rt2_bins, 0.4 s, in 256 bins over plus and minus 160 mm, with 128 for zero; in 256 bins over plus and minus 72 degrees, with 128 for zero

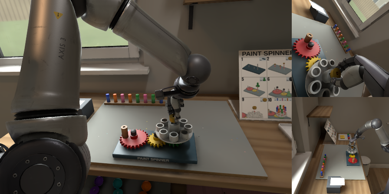R 287 -457 137, -1 1 -100, 99 -12 -1, 22, tips 13 20 105, 20 55 105, 5 54 105, -9 36 47. Base. Camera -146 -245 435, 87 -25 -43, -30 -95 -6

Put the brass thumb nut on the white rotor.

0 128 128 128 128 128 116 231 128 128 128 128 128 128 128 128 128 128 128 128 128 128 128
